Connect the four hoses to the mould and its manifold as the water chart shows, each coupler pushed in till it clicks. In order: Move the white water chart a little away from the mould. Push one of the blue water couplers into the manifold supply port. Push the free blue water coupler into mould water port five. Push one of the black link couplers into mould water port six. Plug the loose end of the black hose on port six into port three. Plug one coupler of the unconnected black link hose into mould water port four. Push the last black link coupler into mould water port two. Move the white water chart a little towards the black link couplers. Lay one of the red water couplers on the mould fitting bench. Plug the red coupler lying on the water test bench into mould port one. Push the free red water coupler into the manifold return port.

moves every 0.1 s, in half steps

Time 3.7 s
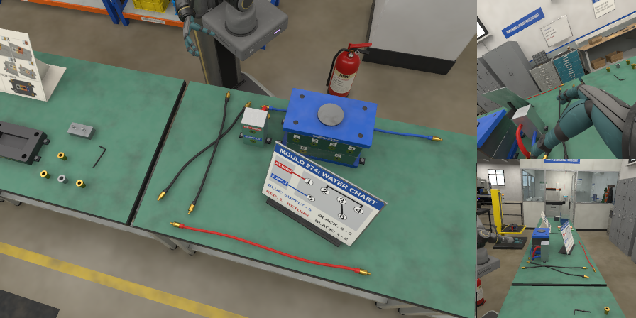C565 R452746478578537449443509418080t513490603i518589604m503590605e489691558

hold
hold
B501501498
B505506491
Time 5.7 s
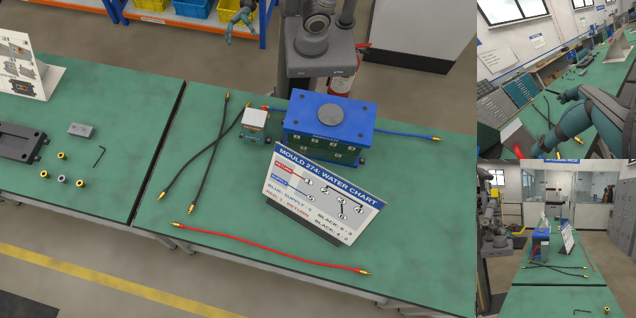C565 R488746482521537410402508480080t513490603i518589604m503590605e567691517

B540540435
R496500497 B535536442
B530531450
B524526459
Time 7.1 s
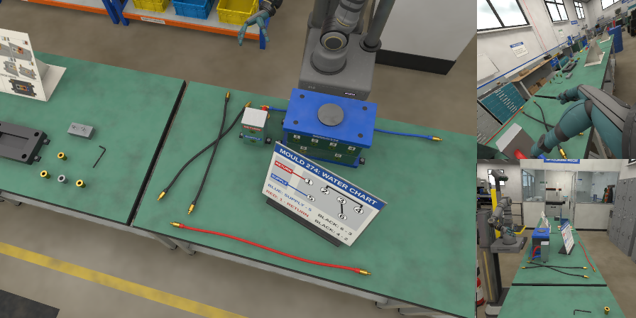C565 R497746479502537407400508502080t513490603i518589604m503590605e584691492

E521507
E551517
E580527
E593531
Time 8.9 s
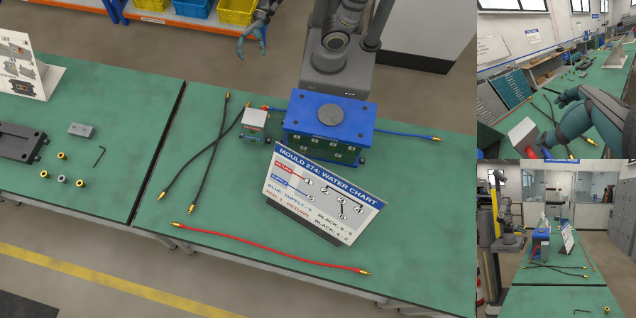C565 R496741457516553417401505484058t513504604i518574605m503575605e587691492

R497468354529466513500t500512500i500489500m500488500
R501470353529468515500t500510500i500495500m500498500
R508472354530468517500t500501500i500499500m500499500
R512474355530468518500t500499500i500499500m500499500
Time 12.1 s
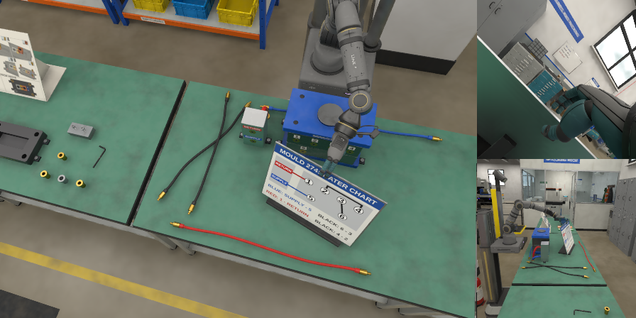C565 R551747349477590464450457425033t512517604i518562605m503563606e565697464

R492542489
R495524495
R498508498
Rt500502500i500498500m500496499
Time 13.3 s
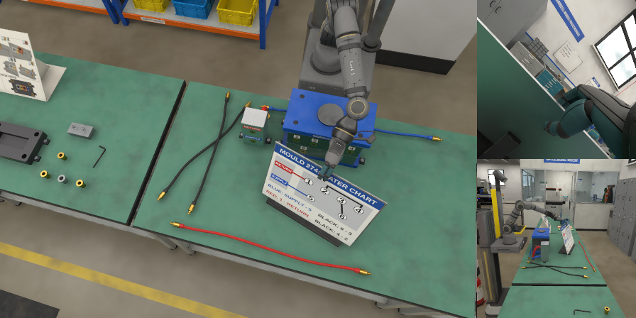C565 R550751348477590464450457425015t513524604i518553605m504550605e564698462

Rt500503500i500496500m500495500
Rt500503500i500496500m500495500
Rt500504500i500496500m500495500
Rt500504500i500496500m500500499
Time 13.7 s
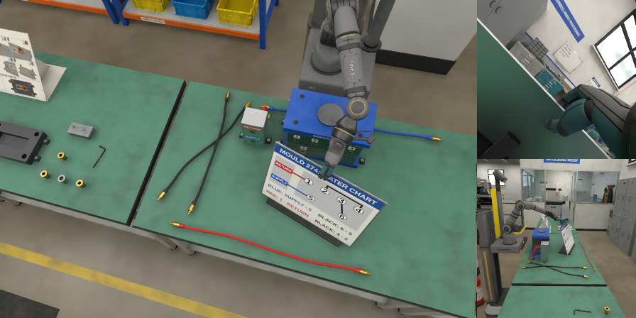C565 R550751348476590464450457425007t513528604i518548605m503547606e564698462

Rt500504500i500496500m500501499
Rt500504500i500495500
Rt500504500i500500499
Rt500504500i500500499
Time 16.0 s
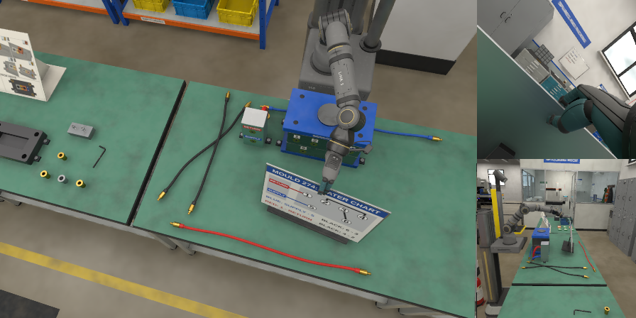C565 R546744333481591463459459419000t513534603i518544605m506546605e559707452

R511484451498472500500
R510484449498472500500
R510484449498472500500
R509486451496474501500t507532481i497478487m498488493
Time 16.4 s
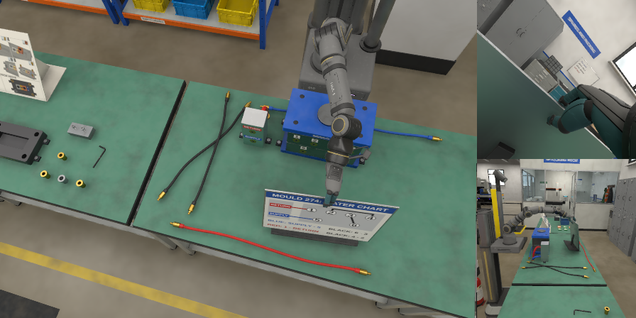C565 R548743324487591461473459413000t512533603i518543605m506546605e556714445

R504486469496482499500
hold
hold
hold
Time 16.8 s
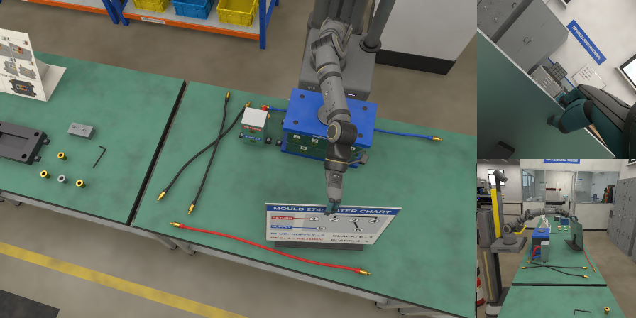C565 R549743319491591459480458412000t512533603i518543605m503547605e555720441

hold
Rt508532481m501489494
R500490502500504500500
R502492500500512500500
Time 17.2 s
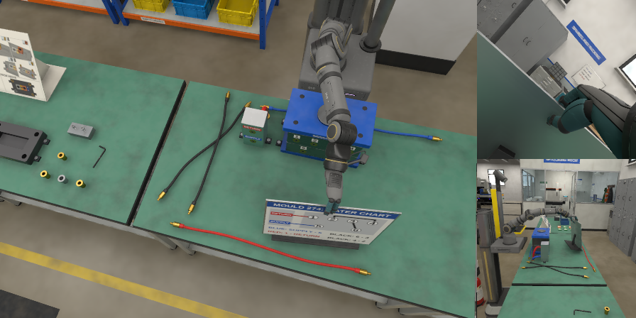C565 R549742319490591459479458412000t512533603i518544605m503546605e555720441

R503492495500520500500
R505494495498524500500
R503496495498524500500
R504504497498518500500
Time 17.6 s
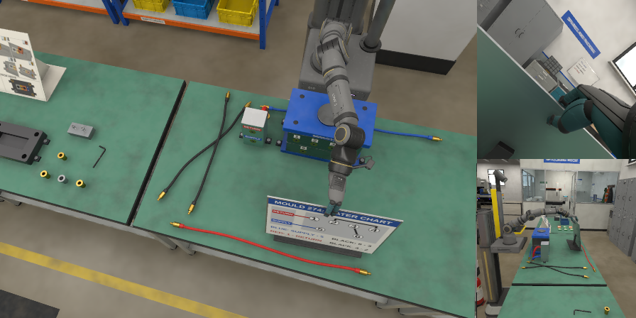C565 R549743318486591460469458415000t512533604i518544605m503546605e560722438

R503514504
R505518513
R505518527e487464525
R508514539e487452535
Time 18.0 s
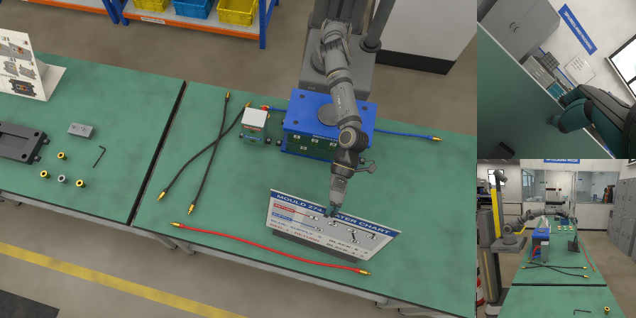C565 R550747319484591461465457416000t513533604i518544605m503546605e560720439

R511514545e489450539
R509514545500502500500e497454537
R505514538
hold
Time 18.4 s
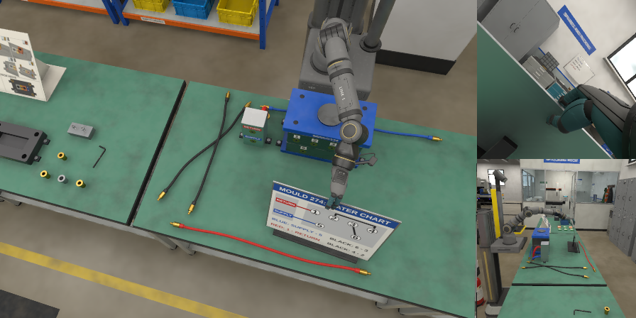C565 R552749325483590460465457417000t513533604i518544605m503545605e559713445

R498504513502500500500
R499502504
hold
R498500500
R498492502500500500500
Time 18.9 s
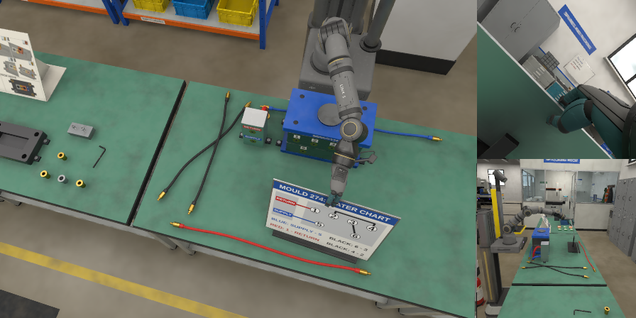C565 R552750327483590461465457417000t513533604i518544605m503545605e559711446

hold
hold
hold
R499492504
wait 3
R499490504
hold
hold
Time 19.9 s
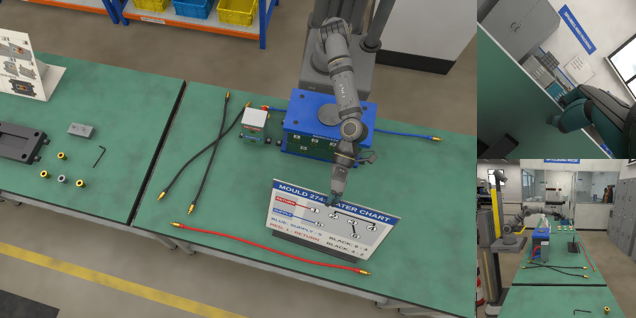C565 R552750327483590461465457417000t513533604i518544605m503545605e559711446

hold
R501492504
R500498502t504520491i498487494m501494497
Rt500502500i500499500m500499500
Rt500499500i501501500m500501500
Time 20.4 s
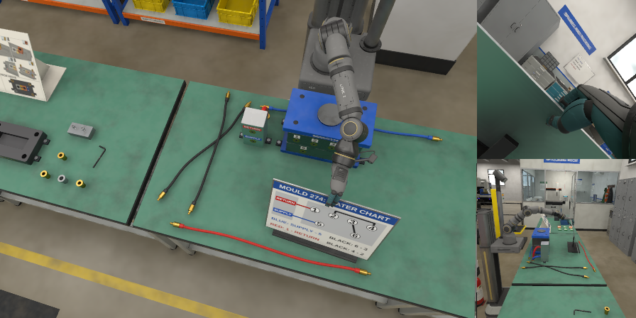C565 R552750327483590460465457417001t512531605i517545606m503546605e560711446

R498500502t501499500i502501500m500502500
Rt501500499i501502500m500503500
Rt501500499i500504500m500503500
Rt501496499i500510500m500508500
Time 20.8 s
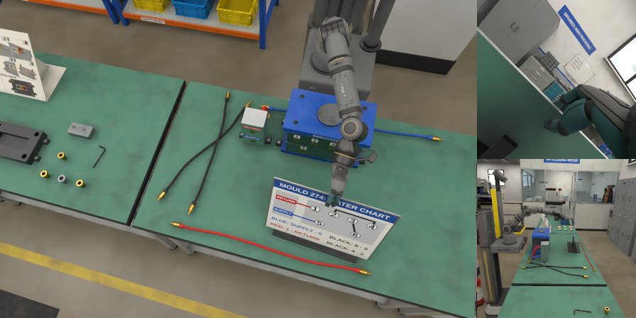C565 R552749327483590460465457417010t512525605i519547605m503549605e560711446

Rt501494499i499511500m500509500
Rt501495499
Rt501497499
Rt500499500
Rt500501501
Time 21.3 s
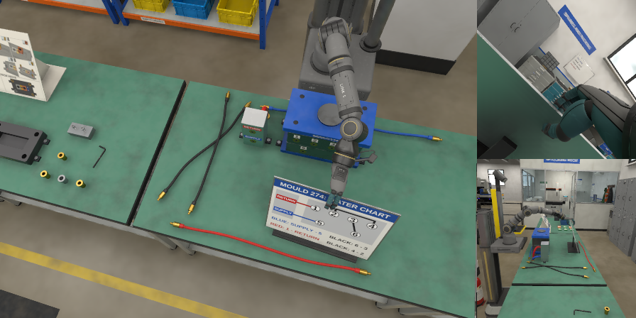C565 R552750327483590460465457417025t513519604i518557605m503557605e560711446

R498494502t500496501i500506500m500506500
R499482504t500494500i500508500m500509500
R502468508i500507500
R502458512
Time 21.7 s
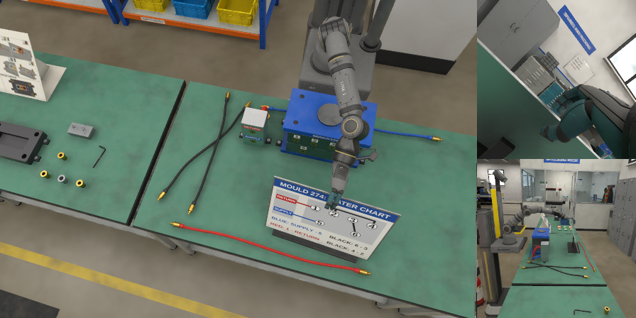C565 R552747328483590460465457417038t513514604i518565605m503565605e560711447

R503452514
R503448516
R503456514
R502470510
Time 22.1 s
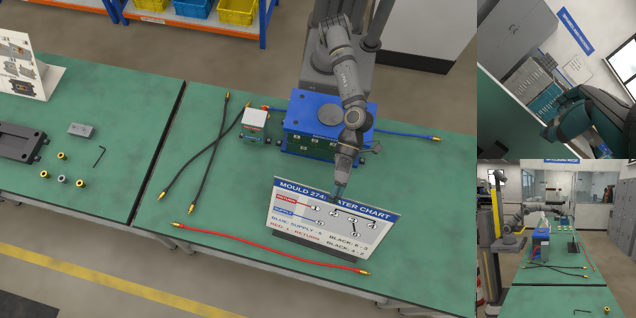C565 R553739330483590460465457417039t513513604i518565605m503566605e560708449

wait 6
R498498500
hold
hold
hold
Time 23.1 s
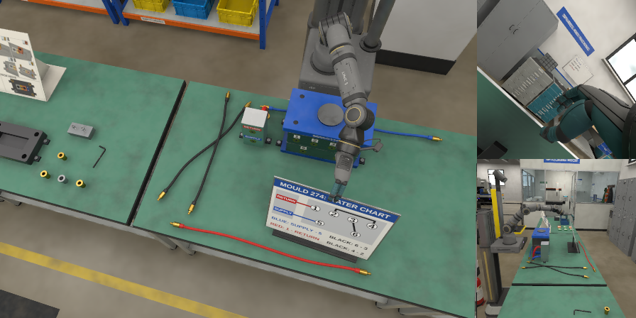C565 R553738330483590460465457417039t513513604i518565605m503566605e560708450

R529496535506494511500
R561494569511486524500
R587492599516478531500
R593494610519472533500
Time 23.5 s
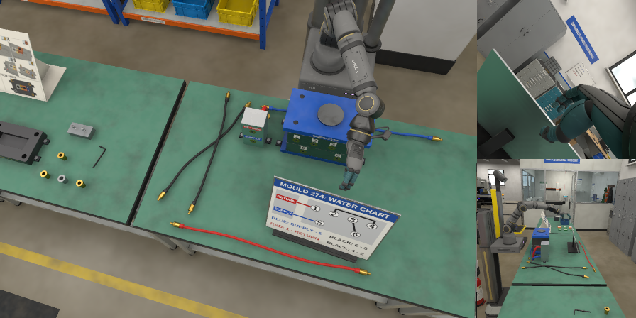C565 R563737341475590464477458412039t513513604i518565605m503566605e563701457

R595500610522470528500
R595506610524466526500t500503500i500497500m500498500
R596512605523464522500t500505500i500495500m500495500
R596518603524460518500
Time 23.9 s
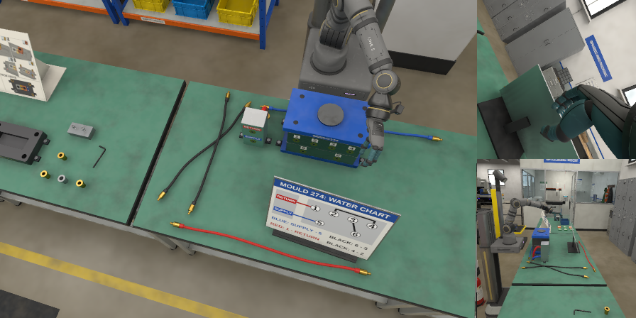C565 R578738359468590469501467406033t513516604i518562605m503563605e569693472

R593524598523458514500m500499500
R590528592525456511500t501513497i500491498m501497499
R586532583522454508500t500501500i500498500m500499500
R582536575522454506500t499498501i500502501
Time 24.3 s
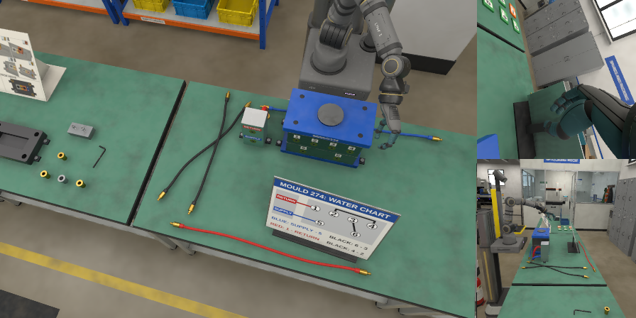C565 R593743374469591472526480406023t513523603i518557605m503561605e576691484

R579538568521452504500i500505501m500500501
R574540565519452502500
R571542557518452500500
R568544554516452501500t500499500
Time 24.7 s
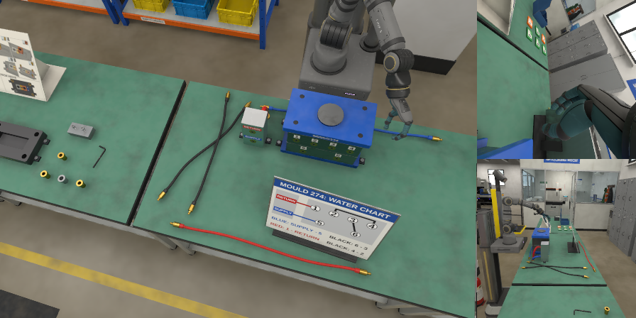C565 R606750385475593474551490414029t512519605i518561606m504561605e579690490

R562544547516452501500
R560546543516452499500
R557546540514450499500
R554546538514450499500
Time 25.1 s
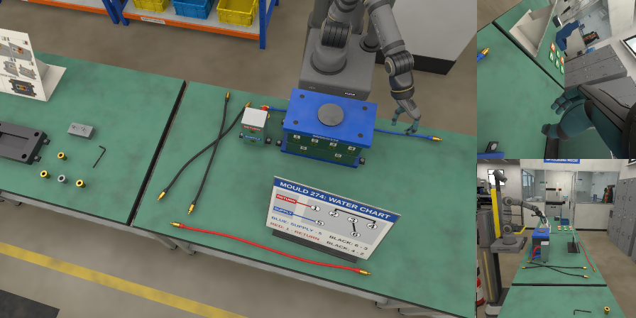C565 R616757392481595476572497431030t512518605i518561606m504561605e578690490

R552546535512450500500
R549546531510450498500
R546544527510450498500
R544544526508450498500
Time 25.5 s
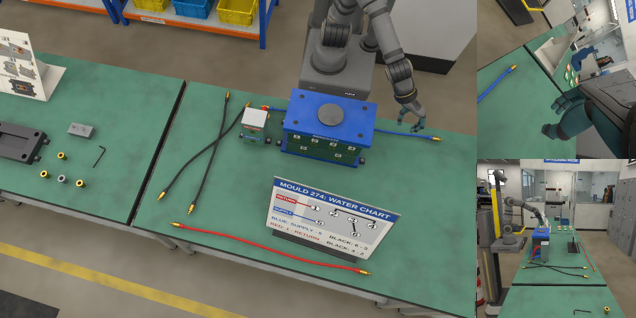C565 R625765397488597478589500454030t512518605i518561606m504561605e577691485

R544542524508450498500
R541540522508450498500
R538538519506450499500
R536538517506450499500
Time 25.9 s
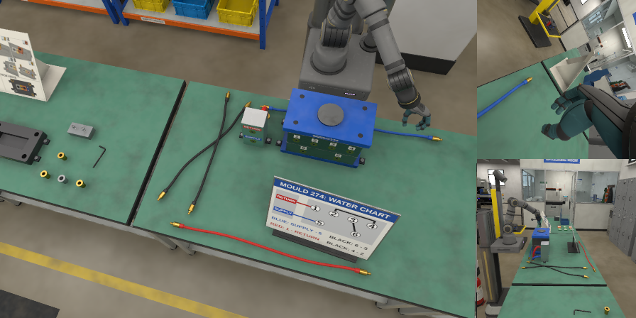C565 R632772401494598479598502481030t512518605i518561606m504561605e576692477

R536538517504448499500
R536536515504448497500
R533534514502450498500
R531532512502450498500e487528435
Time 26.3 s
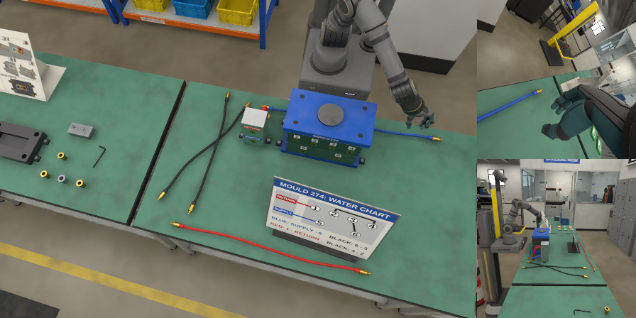C565 R638778404501598480599501510030t512518605i518561606m504561605e574695467

R531530510502450498500
R528530509502450498500
R528528509502450498500
R528528509500450498500
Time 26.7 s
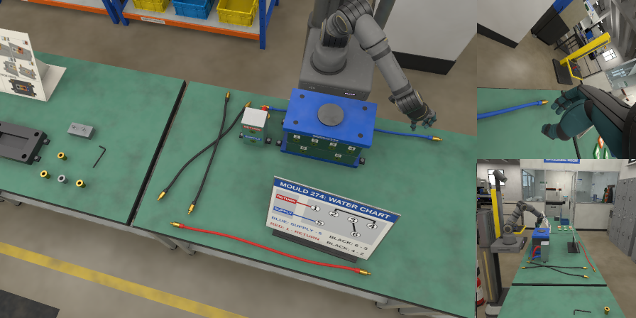C565 R644783405508598482592500538030t512518605i518561606m504561605e573700457

R526526509500450498500
R524524507498450498500
R524522506497450496500
R524522506497450496500
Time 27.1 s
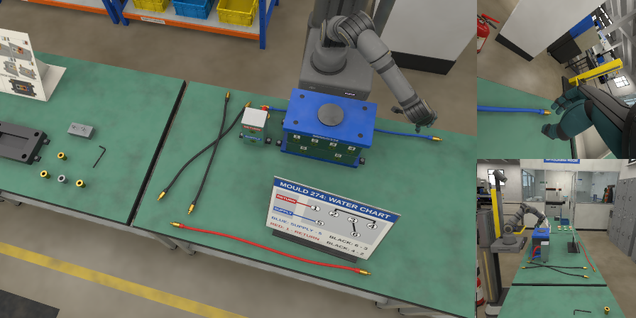C565 R648787407514598484578499563030t512518605i518561606m504561605e575707449

R524522506499450496500
R524520506499450496500
R523520504497450496500
R521518504497450496500
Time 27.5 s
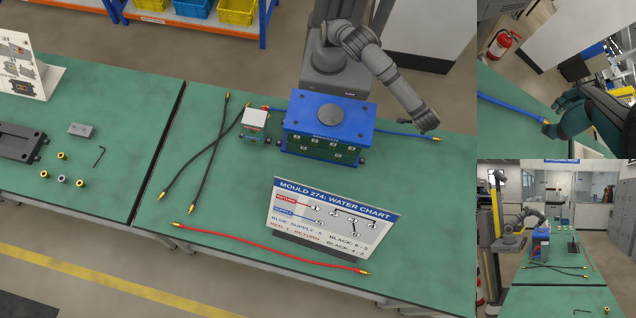C565 R653791408520597488556499583030t512518605i518561606m504561605e579714442

R521518504497452495500
R519516504497452495500
R519516502497450495500
R519514502497452495500
